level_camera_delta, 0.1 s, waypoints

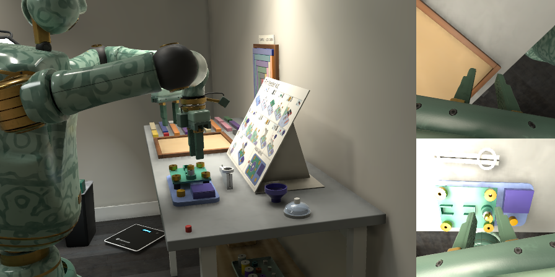R -47 308 1178, 0 100 -1, 41 -1 -91, 32. L -145 284 1534, 1 100 0, -80 1 -61, 34. Base. Camera 414, -1 22 97, 100 5 0

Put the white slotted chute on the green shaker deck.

R554509528500409501500 L500500500500500500500 B500500500
